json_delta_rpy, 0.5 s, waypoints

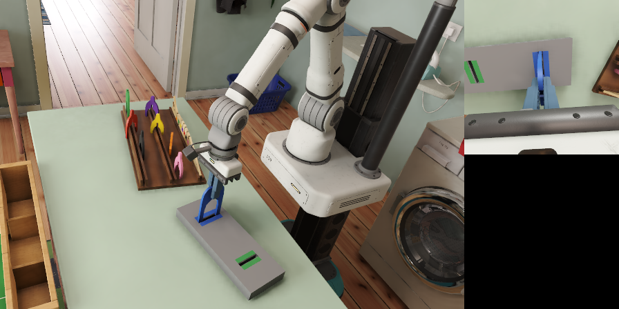R 478 142 119, 1 0 -100, 19 -98 0, 6. Camera 876 767 770, -46 -67 -58, -87 46 16

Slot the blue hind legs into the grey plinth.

{"arm": {"position": {"x": 0.3, "y": -0.1, "z": -18.8}, "rotation": {"roll": 0.1, "pitch": 0.2, "yaw": 0.5}, "grip": 0.00}}
